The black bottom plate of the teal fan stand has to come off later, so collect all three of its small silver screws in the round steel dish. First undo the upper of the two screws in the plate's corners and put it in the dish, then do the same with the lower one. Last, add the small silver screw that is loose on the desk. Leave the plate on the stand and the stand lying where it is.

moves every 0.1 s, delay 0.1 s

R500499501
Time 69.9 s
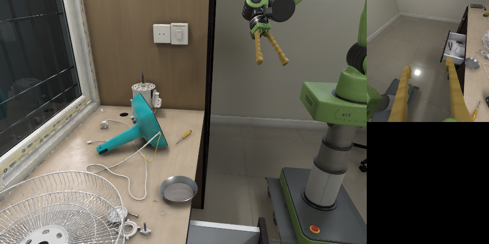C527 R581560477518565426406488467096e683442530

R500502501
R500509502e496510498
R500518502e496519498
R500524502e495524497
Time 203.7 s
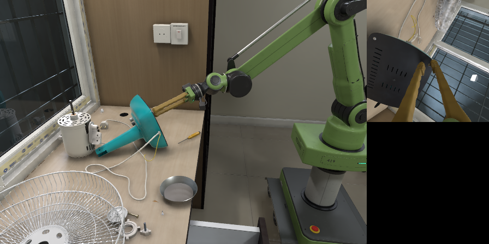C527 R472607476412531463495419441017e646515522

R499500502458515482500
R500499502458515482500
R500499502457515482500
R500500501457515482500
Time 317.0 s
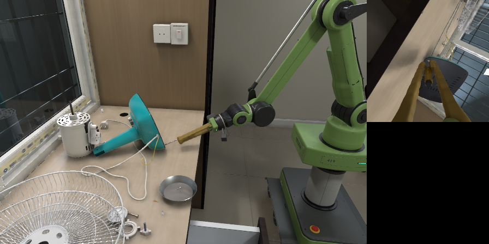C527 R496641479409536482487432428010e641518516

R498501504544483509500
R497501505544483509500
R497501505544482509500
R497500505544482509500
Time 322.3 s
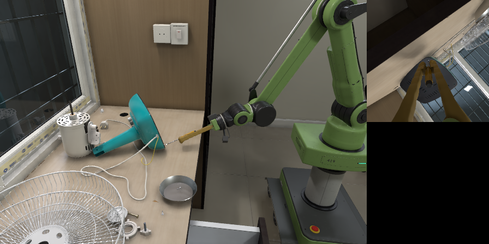C527 R497641479409536482496447415010e642518516

R499497500455517491500
R499497500456517491500
R499497500456518490500
R499496501456518490500
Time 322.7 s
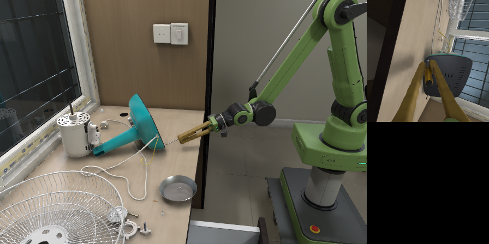C527 R497640478409536482471410468010e642518516

R499496503455517491500
R499497503455517491500
R498497503454518491500
R498497503454519491500
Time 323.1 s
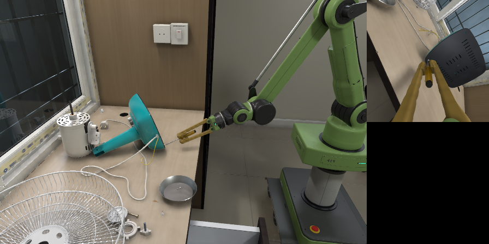C527 R496638479409536481459417537010e643517516

R499498504454518490500
R499498504457517491500
R499499504472511494500
hold
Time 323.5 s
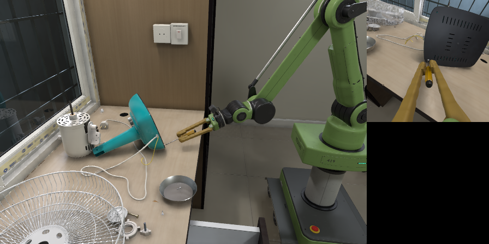C527 R496638480409536482468462587010e644517516

R500499502
hold
R500499501500500500500
hold
hold
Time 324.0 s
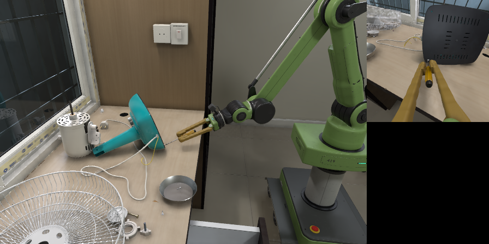C527 R496638480409536482469466589010e644517516

R500500502
hold
R499500502
R497500501
R496500501
hold
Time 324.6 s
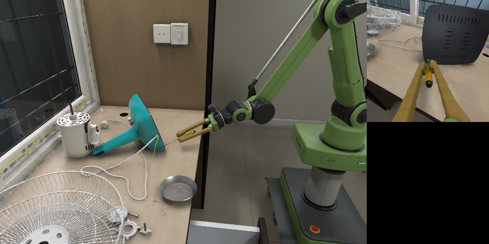C527 R495638480409536482469466589010e643517516

R497500501
hold
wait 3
R498501501518493504500
R498502500537485508500
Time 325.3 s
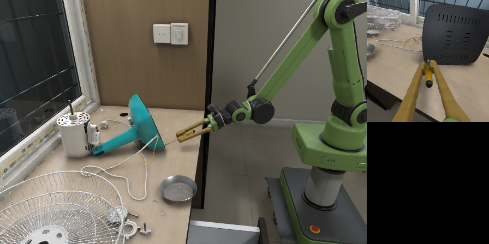C527 R495638480409536482469466589010e643517516

R499502499545482509500
R500502499545482509500
R500502500545482509500
R501503501545481509500
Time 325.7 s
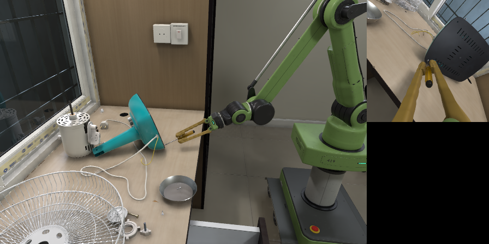C527 R495639479408536482460421546010e643518516

R501503501545481509500
R500503502545482509500
R500502502543483508500
R500502502531488506500
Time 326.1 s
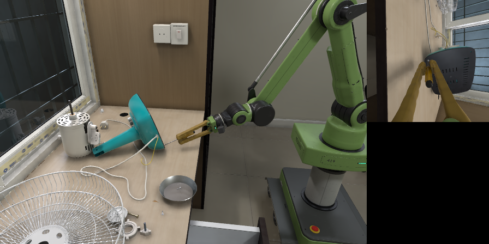C527 R495640479408536482469408476010e642518516

R500501502514494503500
hold
hold
hold
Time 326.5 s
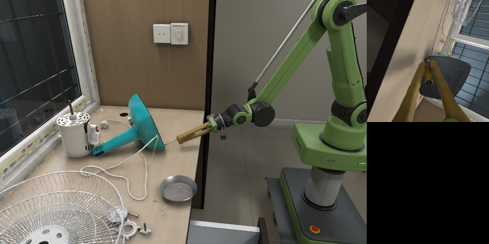C527 R495640479408536482478417448010e641518516

R498500501
hold
hold
hold
hold
hold
hold
R497500501
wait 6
R498502502518493503500
R498502503536486507500
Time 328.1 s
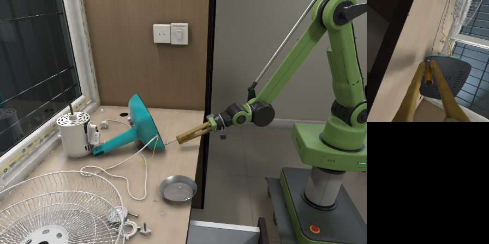C527 R495640479409536482479418446010e641518516

R498503503543483509500
R498502504544482509500
R498502504544482509500
R497501504545483509500
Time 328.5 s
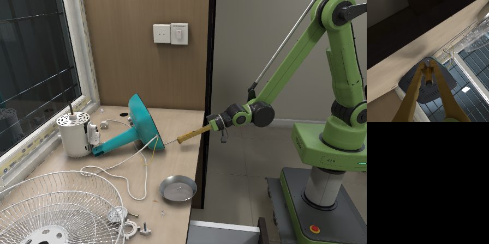C527 R495641480409536481505465407010e641519516

R497501504545483509500
R497500504544483509500
R497500505544482509500
R496499504545482509500
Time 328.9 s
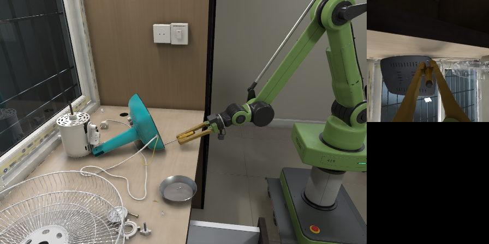C527 R495641481409536482530529409010e641519516

R496499504545483509500
R496499504545483510500
R496498504544482509500
R496498504545482509500
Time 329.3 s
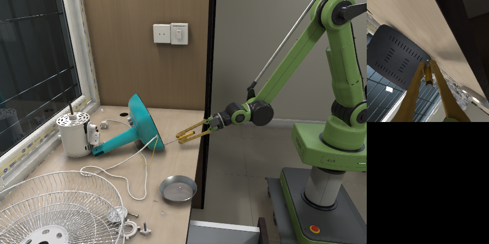C527 R495641482409536481541580455010e641518517

R496497503545483510500
R497497502544483510500
R497497501545483510500
R497497501546482510500
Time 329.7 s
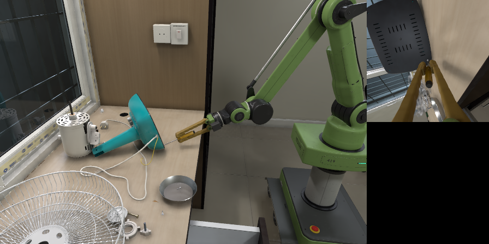C527 R494639482409537482533592523010e642518517

R497497500546481510500
R497498500546481510500
R498498499546482511500
R498498499547481511500
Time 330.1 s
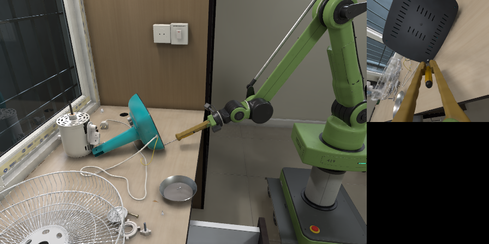C527 R494638481409537482507559581010e643518517

R498499499539484508500
R498499500522491505500
hold
hold
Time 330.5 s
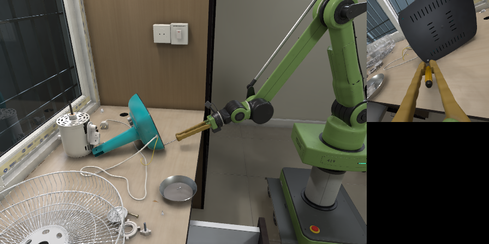C527 R494638481408536482488518598010e643517517

R498500501500499500500
hold
hold
R501499502
R503499502497501500500
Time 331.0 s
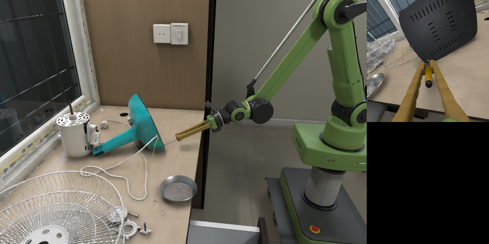C527 R494638481409536482488517598010e643517517

R503499503481507496500
R501500504464514492500
R500501504456518491500
R500502504454518490500
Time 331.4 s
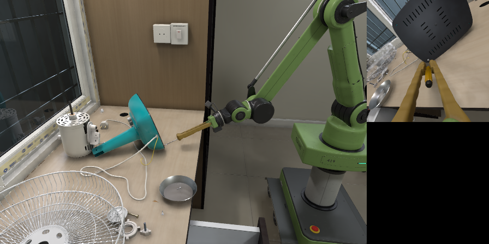C527 R495638481409536482499543590010e643517517

R501502504454518490500
R501502504456518491500
R501502503456518491500
R501502502456517491500
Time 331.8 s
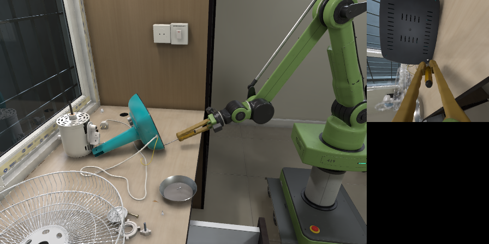C527 R495639482408536482526587541010e643517517

R501502502455517491500
R501503501456517490500
R501502501456517490500
R501501500456517491500
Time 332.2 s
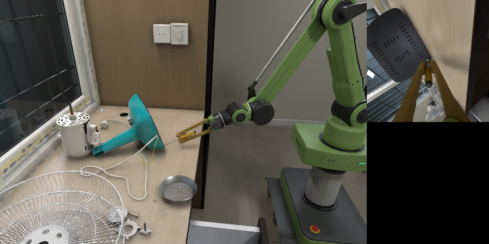C527 R496640482409536482540588473010e642518517

R501502499455518491500
R502501499456517491500
R501501499457517491500
R501500499457517491500
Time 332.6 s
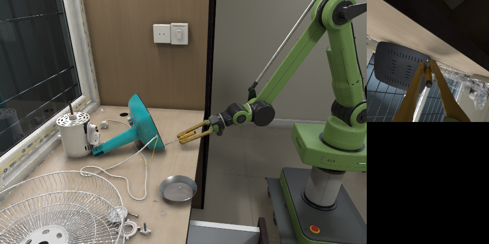C527 R496641481408536482534546418010e641518516

R501500498457516491500
R501499498457516491500
R500499499458516491500
R500498499457517491500
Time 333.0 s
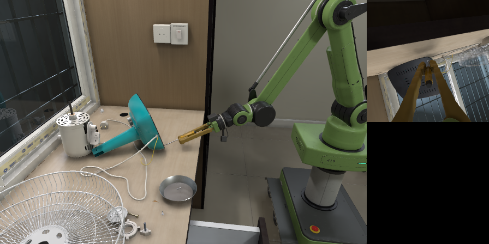C527 R497641480409536482513484402010e641518516

R500498499457517491500
R499497499457517491500
R499497500456517491500
R499497500455517491500
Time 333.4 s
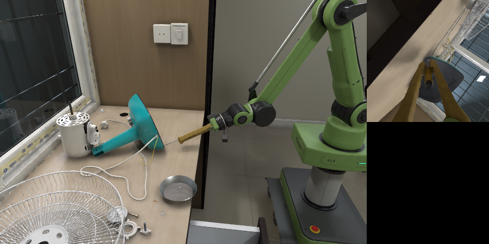C527 R496640479409536482486430430010e642518516

R499496500456517491500
R499496501456518491500
R499496502455518491500
R499497503455518491500
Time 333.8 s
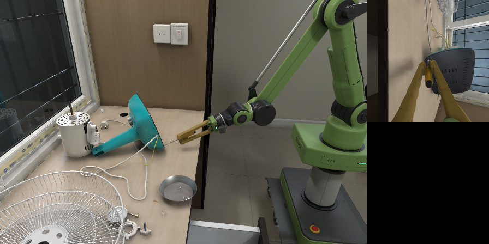C527 R496639478409536482465407492010e643518516

R499497503454518491500
R498497503454518490500
R498497504454518490500
R499498505456517491500
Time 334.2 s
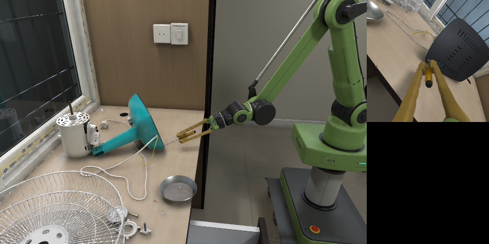C527 R495638479409536482461430560010e643517516

R499499503471511495500
R499499502488505498500
hold
hold
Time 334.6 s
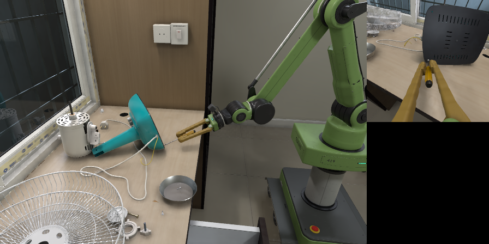C527 R495638479408536482469466589010e643517516

hold
R499500502
R497500502
R497500501
R497500501
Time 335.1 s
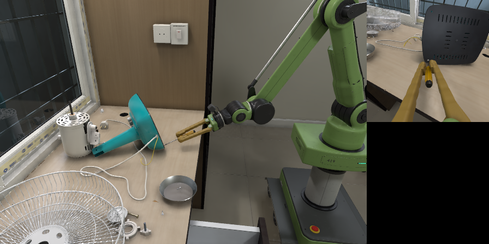C527 R495638479408536482469466589010e643517516

hold
R498500501
hold
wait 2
R499501500518492503500
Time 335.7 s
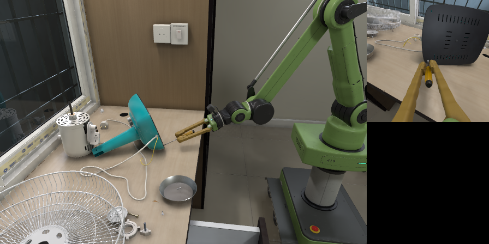C527 R494638479408536482469466589010e643518516

R500502499537485507500
R500503499544482509500
R500503499546481509500
R500503500546481509500
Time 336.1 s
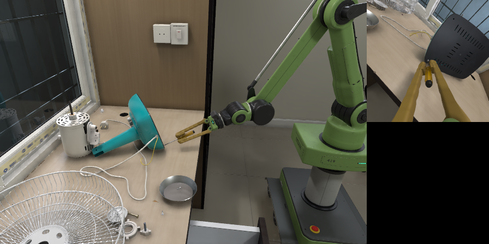C527 R495639479408536482460426554010e642518516

R500503500546481509500
R500503501546481509500
R500503501545482509500
R500503502544482509500
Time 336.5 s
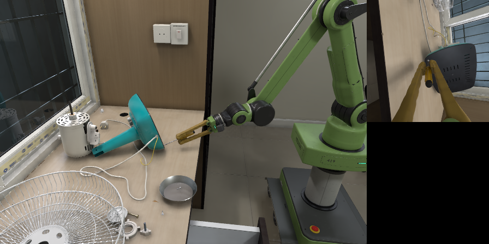C527 R495640478408536482466407485010e642518515

R499502502531487506500
R499501502514494502500
hold
hold
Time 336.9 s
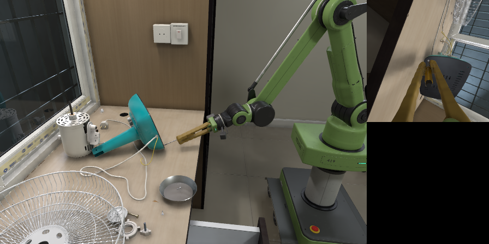C527 R495640479409536482477417449010e641518515

hold
R498500501
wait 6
R498502502518493504500
R498502503536486508500
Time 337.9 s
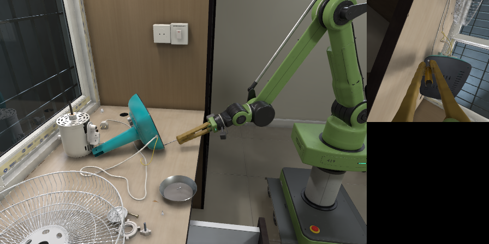C527 R495640478409536482477417449010e641518515

R498502503544482509500
R498502504544482508500
R497502504544482509500
R497501504545482509500
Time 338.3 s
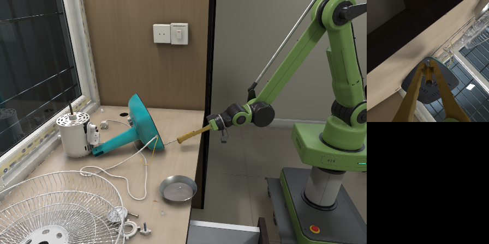C527 R495641479409536482501457410010e641519516

R497501504545483509500
R497500505544483509500
R497500505544482509500
R497499504545482509500
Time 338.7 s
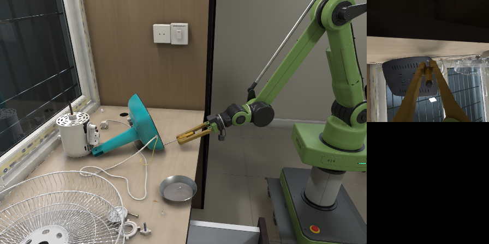C527 R495641480409536482527521406010e641519516

R497499504545483509500
R497498504545483510500
R497498503544482509500
R497498503544482509500
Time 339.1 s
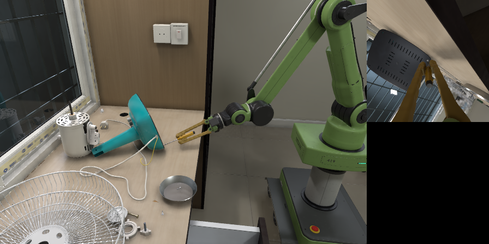C527 R495641481409536482540575448010e641518516

R497497502545482509500
R497497502545482510500
R497497501545482510500
R497497501546482510500
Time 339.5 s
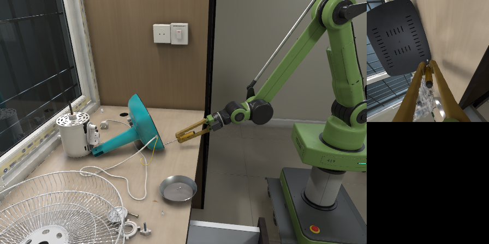C527 R494640482409537482534593514010e642518517

R497497500546482510500
R497498500546481510500
R497498500546481510500
R498498499546481510500
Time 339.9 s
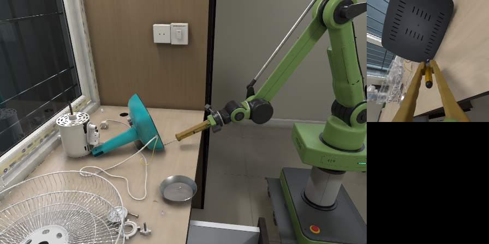C527 R494639481409537482511565575010e642518517

R498499499540484509500
R498500500523491506500
hold
R498500501501499500500
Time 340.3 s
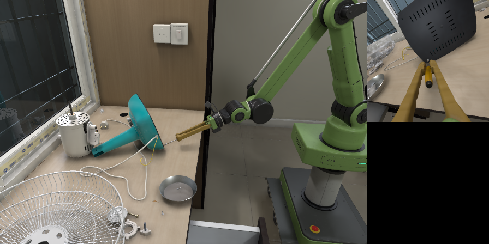C527 R494638480409536482488518598010e643518516

hold
hold
R501499502
R503498502497501500500
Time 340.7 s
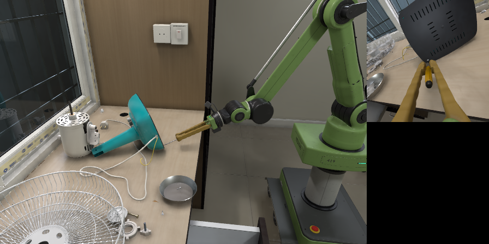C527 R494638480409537482488517598010e643517517

R503499503481507497500
R502501503464514493500
R501501504455517490500
R501501504454518490500
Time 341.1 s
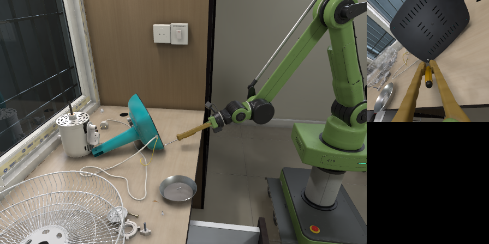C527 R495638481408536482502550587010e643517517

R500502504454518490500
R500502503455518490500
R501502503456518490500
R501502502456518491500
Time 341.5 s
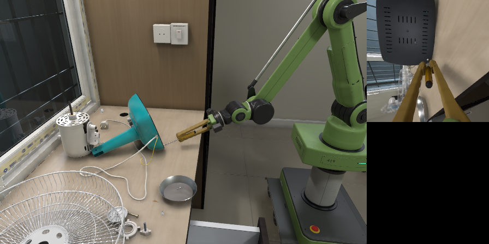C527 R495639481409536482529590533010e643518517

R501502501456517491500
R501501501455517491500
R501501501455517491500
R501502500456517490500
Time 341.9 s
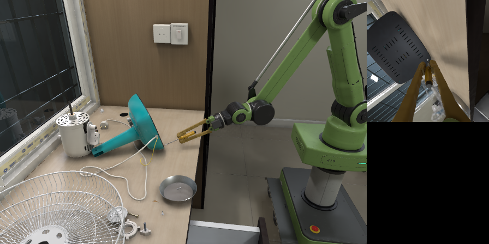C527 R496640481409536482540585465010e642518517

R501501500456518490500
R501500500456518491500
R501501499455517491500
R501500499455517491500
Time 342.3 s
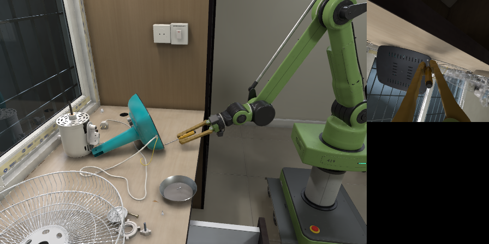C527 R496641481408536482532539414010e642518516

R500499499456517491500
R500499499456517490500
R500499499455517490500
R500498499455518491500
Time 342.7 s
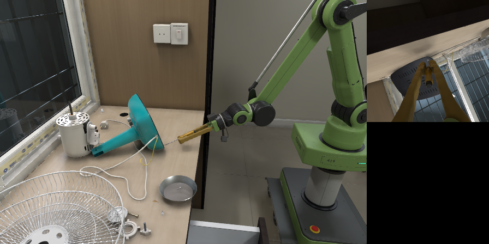C527 R496641480409537482509474404010e642518516

R500498499456518491500
R500498499456517491500
R500497500455517491500
R499497501455518491500
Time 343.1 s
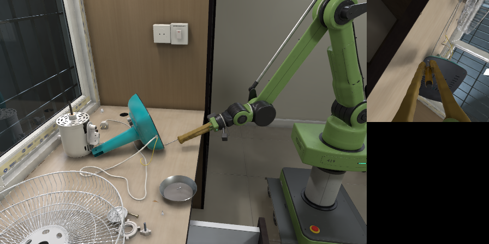C527 R496640478409536482481422441010e642518516

R499497501455518491500
R499497502456517491500
R499497502456517491500
R499497503456517491500
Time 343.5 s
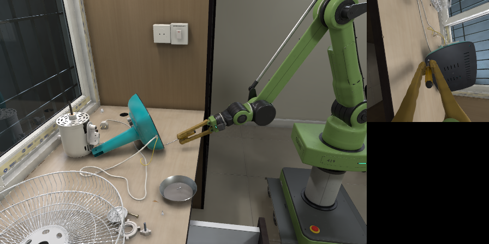C527 R496639478409536482462408507010e643518516

R498498503455518491500
R499497504453518490500
R499498503453518490500
R499498503459516492500
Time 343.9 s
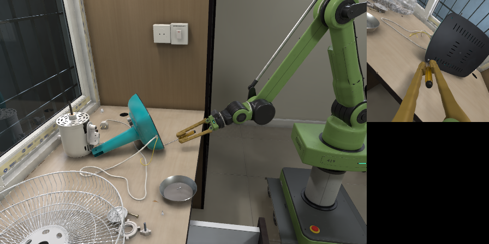C527 R495638479409536482462440571010e643517516

R499499502477510495500
R500499502492503498500
hold
hold
